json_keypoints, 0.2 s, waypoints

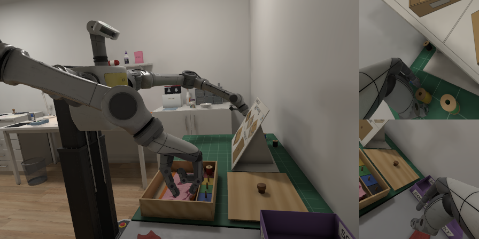R 517 -516 174, 0 0 -100, 94 34 0, 10, tips 16 32 134, 17 69 135, 7 47 80, -11 43 71. L 773 412 34, 0 0 -100, -86 50 0, 25, tips 14 -22 134, 17 -80 135, 7 -47 80, -11 -44 71. Base. Camera 615 -955 430, -21 96 -21, 98 20 -8
{"right": {"points": [516.8, -516.2, 293.6, 502.6, -521.5, 173.7, 530.7, -511.3, 173.6], "thumb": [15.5, 32.1, 134.2], "index": [16.7, 69.3, 135.3], "middle": [7.0, 47.1, 79.9], "ring": [-10.7, 43.5, 71.2]}, "left": {"points": [773.0, 412.6, 154.2, 753.5, 423.8, 34.2, 792.2, 401.2, 34.2], "thumb": [14.0, -22.3, 133.7], "index": [16.6, -79.6, 135.2], "middle": [6.6, -46.7, 79.8], "ring": [-10.6, -43.5, 71.0]}, "base": [0.0, 0.0, 0.000]}

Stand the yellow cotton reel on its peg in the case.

{"right": {"points": [517.0, -516.1, 293.5, 502.7, -521.6, 173.6, 531.0, -511.2, 173.5], "thumb": [15.8, 32.1, 134.2], "index": [16.6, 69.4, 135.2], "middle": [6.8, 46.6, 79.5], "ring": [-10.7, 43.5, 71.3]}, "left": {"points": [773.1, 412.7, 154.2, 755.7, 422.7, 34.2, 790.2, 402.6, 34.2], "thumb": [14.7, -25.8, 133.7], "index": [16.6, -75.6, 135.2], "middle": [6.6, -46.7, 79.9], "ring": [-10.6, -43.4, 70.4]}, "base": [-0.2, 0.1, 0.000]}
